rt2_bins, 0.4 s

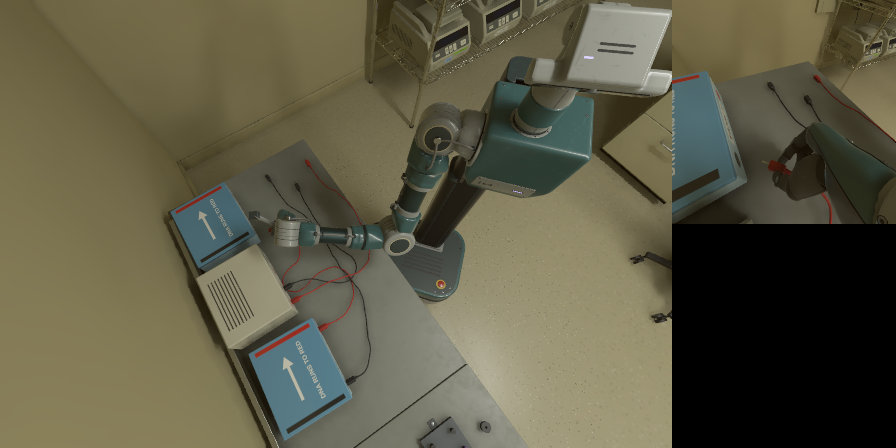R 287 -586 63, 25 -44 -86, -97 -7 -25, 2, tips 15 34 124, 16 59 126, 6 44 65, -10 42 57, -22 41 52. Base. Camera 584 -217 1077, -35 -16 -92, -31 95 -5

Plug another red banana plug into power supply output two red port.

0 149 154 131 128 119 186 255 128 128 128 128 128 128 128 128 128 128 128 128 128 129 129 128 128 128
